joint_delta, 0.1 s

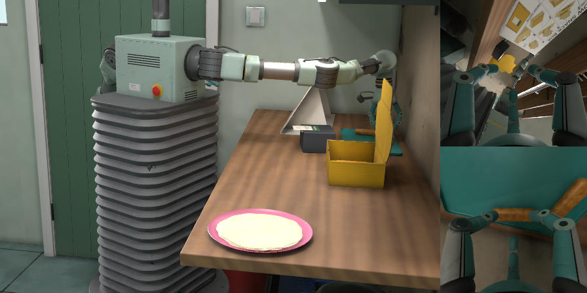R joints 81 60 -69 44 -144 112 114, 516 -655 64, 4 -10 -99, 98 19 3, 60, tips 0 -38 147, 33 19 146, -33 19 146. L joints 25 43 -29 130 -93 55 17, 377 35 145, 10 -98 -14, 93 5 35, 58, tips 0 37 146, 32 -19 146, -32 -19 147. Torso joints 297. Base. Camera -1484 -1308 558, 79 55 -28, 57 -82 2

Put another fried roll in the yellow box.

R443498526501525447529496t500504500i497498500m503498500 L500500500500501500499501t500500500i501500500m500500500 B500500500
